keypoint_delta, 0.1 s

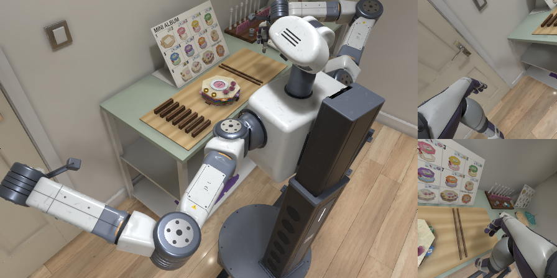R 250 705 1259, 0 100 0, -10 0 100, 60, tips 15 9 125, 24 84 125, 6 84 125, -10 40 66, -21 39 59. L -410 702 449, 0 100 0, 58 0 -81, 96, tips 15 12 123, 21 -106 124, 4 -106 125, -13 -107 122, -28 -104 102. Base. Camera 925, 1 72 69, 100 -1 0

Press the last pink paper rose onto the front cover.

done
